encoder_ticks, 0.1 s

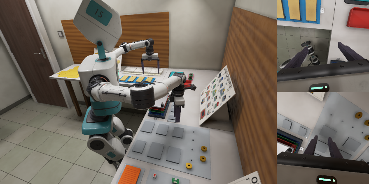R joints 109 48 -113 101 -79 79 56, 470 -247 905, 0 1 -100, -13 -99 -1, 42. L joints 94 65 -78 111 97 -103 -55, 410 310 980, 0 0 -100, 97 -22 0, 122. Torso joints 327. Base. Camera 226 -939 1516, 4 86 -50, 99 -10 -9
3291,2593,758,3194,1153,2946,2689,42,3119,2783,1155,3315,3157,872,1422,122,327,0,0,2048

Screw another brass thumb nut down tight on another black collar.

3282,2676,750,3195,1120,2954,2511,42,3119,2782,1155,3315,3156,872,1422,122,327,0,0,2048
